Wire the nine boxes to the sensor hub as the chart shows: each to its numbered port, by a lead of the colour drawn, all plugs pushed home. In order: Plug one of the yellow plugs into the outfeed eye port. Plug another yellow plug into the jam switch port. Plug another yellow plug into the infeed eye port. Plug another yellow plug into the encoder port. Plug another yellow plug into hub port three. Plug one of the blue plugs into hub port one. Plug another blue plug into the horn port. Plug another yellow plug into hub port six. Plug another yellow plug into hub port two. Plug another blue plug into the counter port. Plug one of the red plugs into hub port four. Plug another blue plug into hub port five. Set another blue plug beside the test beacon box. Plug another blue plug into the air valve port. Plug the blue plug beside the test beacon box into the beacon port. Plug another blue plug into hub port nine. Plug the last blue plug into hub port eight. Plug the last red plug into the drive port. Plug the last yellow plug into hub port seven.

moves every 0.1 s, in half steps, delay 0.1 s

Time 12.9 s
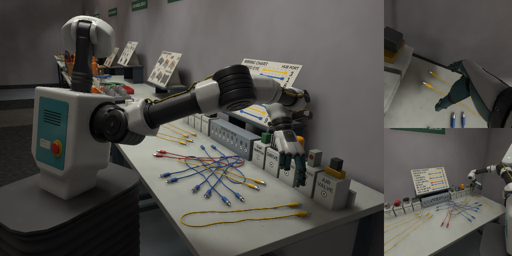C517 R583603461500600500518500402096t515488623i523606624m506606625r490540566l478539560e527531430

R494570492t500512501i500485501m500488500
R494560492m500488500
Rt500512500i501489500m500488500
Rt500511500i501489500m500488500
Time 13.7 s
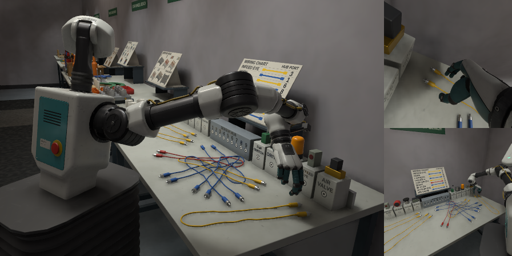C517 R583614460500600500518500402049t515514624i524577626m506579625r490540566l478539560e529535430

Rt500509500i500494500m500489500
Rt500509500i500495500m501495500
Rt500503500m501496500
Rt500504500m500498500
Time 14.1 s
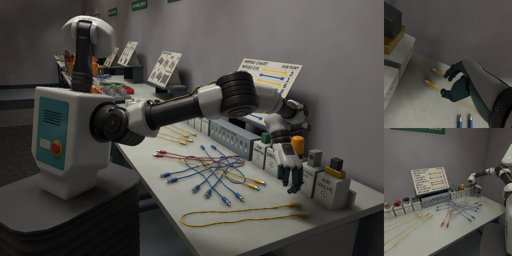C517 R583614460500600500518500402027t515525625i524567626m506568625r490540566l478539560e529535430

R499500498t500507499i499495499m500495499r500500499l501500499
R506520498t500501500i500499500m500499500r500499500
R516544499499502498500t500499500i500501500
R523566498t500498500
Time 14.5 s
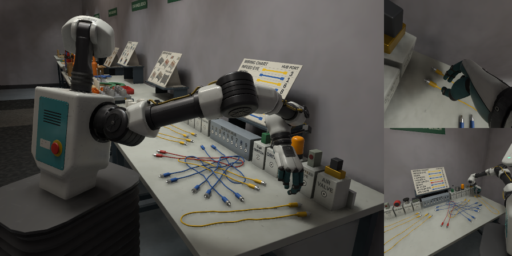C517 R584616460500600500518500402020t515529624i524564625m507564625r490540566l479539559e530535431

R523574498m500501500
R512558499r500501500
R502534499
R496510498
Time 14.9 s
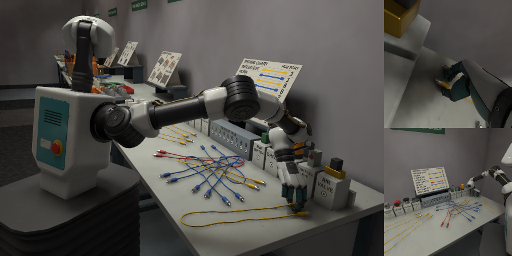C517 R588629460500600499517499401022t514528624i524566625m507566625r490540566l479539559e533539441

hold
hold
R496506498t501503501i500495500m500495500
R496502498
Rt500504500i500495500m500495500
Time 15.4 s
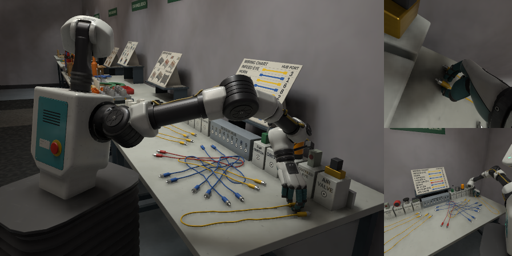C517 R588629460501600500517499401021t515528624i524565625m507565625r490540566l479539559e533539441

Rt501506500i500495500m500495500
Rt501506500i500495500m500495500
Rt501506500i500494500m500495500
Rt501504499i500499500m500499500
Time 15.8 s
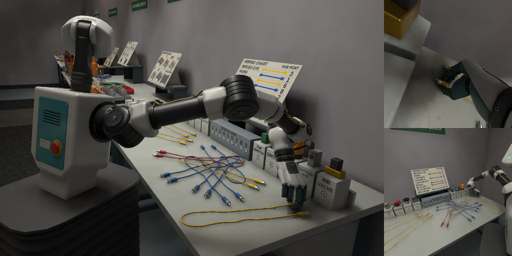C517 R588629460501600500517500401013t514530625i524558626m507558625r490540566l479539559e533539440

Rt501512496i499496498m499496498r500500499
Rt502521493i498493497m499493496r500500497l500500497
Rt503526491i498490496m499491495
Rt503524491r500500497
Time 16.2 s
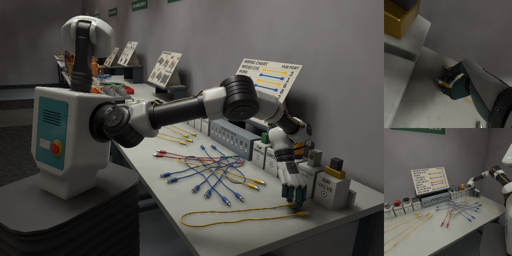C517 R588629460501600500517500401010t514531625i524557625m506557625r490540565l479539558e533539440

R495502496i498490496m499490495r500500497l501501498
R495496496l501501498
R495488496t503523492r500500497l500501498
R496470498
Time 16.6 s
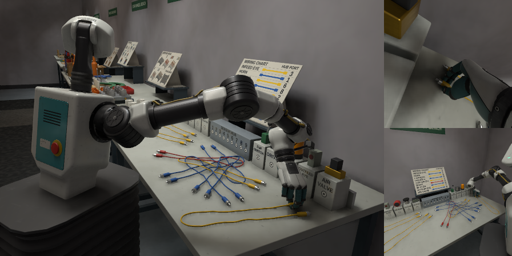C517 R588629460500600500517500401009t514533624i524557625m505557625r491540561l479540555e533539440

R494454499m500490495r500500497l500500498
R494446499
R491450501500496500500r499501498l500501498
R474456516500482500500
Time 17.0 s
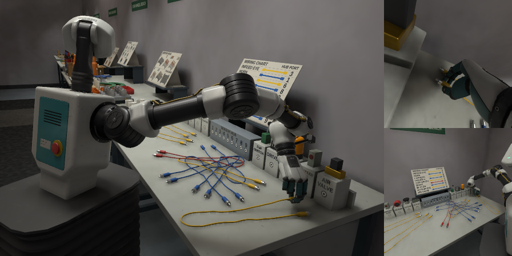C517 R588622460500600500517500401009t514533624i524557625m506557625r491540558l479540553e531537437

R452464529500468500500
R438472536500460500500r500501499l500501499
R441480534500462500500
R462490522500474500500
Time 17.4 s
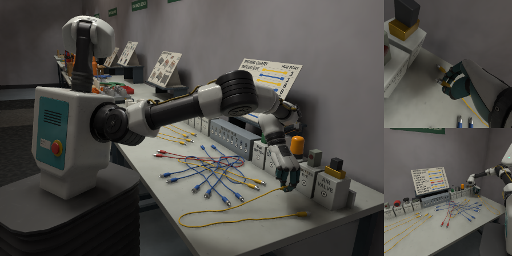C517 R580615464500600500535500406009t514533624i524557625m506557625r490541557l478542552e529535429

R484496509t502523492i498489496r500502499
hold
hold
hold
